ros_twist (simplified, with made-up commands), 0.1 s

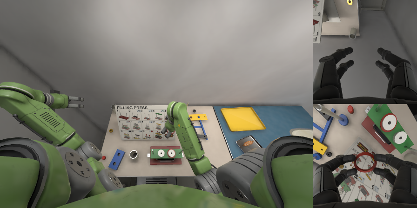R 342 -94 1023, 0 0 -100, -70 72 0, 39, tips 18 -27 131, 18 28 131, -18 28 131, -18 -26 131. L 439 459 1198, 50 0 -87, 0 100 0, 58, tips 19 37 147, 18 -37 147, -18 -37 146, -18 37 147. Base. Camera 102 3 1682, 56 -1 -83, -1 -100 0

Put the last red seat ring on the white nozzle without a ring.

right_twist: {linear: {x: -0.050, y: 0.028, z: -0.003}, angular: {x: -0.01, y: 0.01, z: 0.52}}
right_gripper: {position: 0.024}
right_thumb: {thumb_x: 0.000, thumb_y: 0.000, thumb_z: 0.000}
right_index: {index_x: 0.000, index_y: 0.000, index_z: 0.000}
right_middle: {middle_x: 0.000, middle_y: 0.000, middle_z: 0.000}
right_ring: {ring_x: 0.000, ring_y: 0.000, ring_z: 0.000}
left_twist: {linear: {x: 0.003, y: -0.004, z: 0.000}, angular: {x: 0.00, y: 0.00, z: 0.00}}
left_gripper: {position: 0.058}
left_thumb: {thumb_x: 0.000, thumb_y: 0.000, thumb_z: 0.000}
left_index: {index_x: 0.000, index_y: 0.000, index_z: 0.000}
left_middle: {middle_x: 0.000, middle_y: 0.000, middle_z: 0.000}
left_ring: {ring_x: 0.000, ring_y: 0.000, ring_z: 0.000}
cmd_vel: {linear: {x: 0.000, y: 0.000}, angular: {z: 0.00}}
